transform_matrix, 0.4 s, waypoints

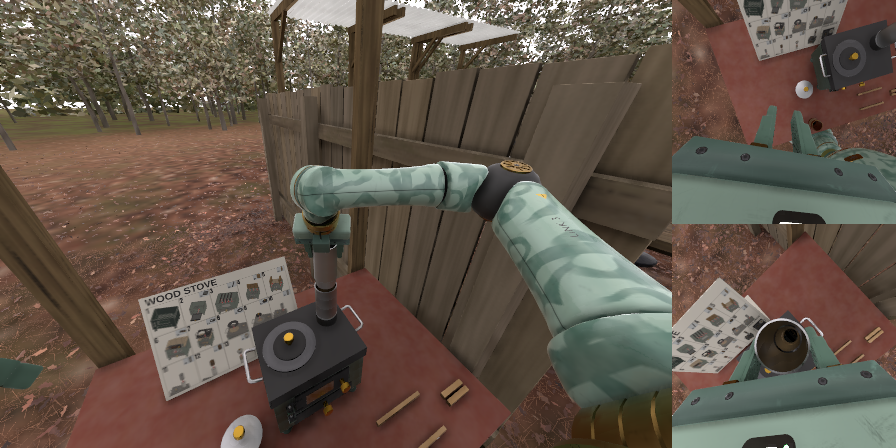R 519 -230 438, 37 -22 -90, -51 -86 0, 58. L 402 197 502, 30 -16 -94, -48 -88 0, 22. Base. Head -29 29. Camera 123 -44 754, 77 -42 -48, -48 -88 0
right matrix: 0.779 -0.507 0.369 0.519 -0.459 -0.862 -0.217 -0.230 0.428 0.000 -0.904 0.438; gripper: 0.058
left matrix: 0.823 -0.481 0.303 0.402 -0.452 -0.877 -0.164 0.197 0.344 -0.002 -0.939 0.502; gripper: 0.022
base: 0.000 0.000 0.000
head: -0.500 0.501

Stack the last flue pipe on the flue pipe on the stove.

right matrix: 0.779 -0.512 0.361 0.517 -0.461 -0.859 -0.224 -0.230 0.425 0.008 -0.905 0.419; gripper: 0.048
left matrix: 0.823 -0.481 0.303 0.402 -0.452 -0.877 -0.164 0.197 0.345 -0.002 -0.939 0.502
head: -0.502 0.504
